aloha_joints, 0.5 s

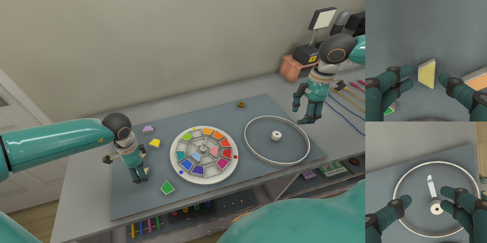R joints 96 113 -62 126 108 -85 -122, 385 -378 119, 0 0 -100, -94 34 0, 42, tips 0 -30 146, 12 29 147, -12 29 147. L joints 139 74 -118 119 -77 63 58, 455 203 42, 0 0 -100, 99 -12 0, 36, tips 0 27 146, 12 -26 147, -12 -26 146. Torso joints 361. Base. Camera 117 127 591, 65 -19 -73, -37 -93 -9
[2.432, 1.283, -2.051, 2.077, -1.344, 1.093, 1.015, 0.28, 0.000, 0.027, 0.146, 0.012, -0.026, 0.147, -0.012, -0.026, 0.146, 1.670, 1.971, -1.079, 2.193, 1.877, -1.478, -2.121, 0.33, 0.000, -0.030, 0.146, 0.012, 0.029, 0.147, -0.012, 0.029, 0.147, 0.361, 0.000, 0.000, 0.000]

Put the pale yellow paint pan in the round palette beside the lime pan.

[2.412, 1.276, -2.056, 2.077, -1.365, 1.075, 1.024, 0.18, 0.000, 0.020, 0.145, 0.012, -0.019, 0.147, -0.012, -0.020, 0.146, 1.670, 1.971, -1.079, 2.193, 1.877, -1.478, -2.121, 0.33, 0.000, -0.030, 0.146, 0.012, 0.028, 0.147, -0.012, 0.029, 0.147, 0.361, 0.000, 0.000, 0.000]
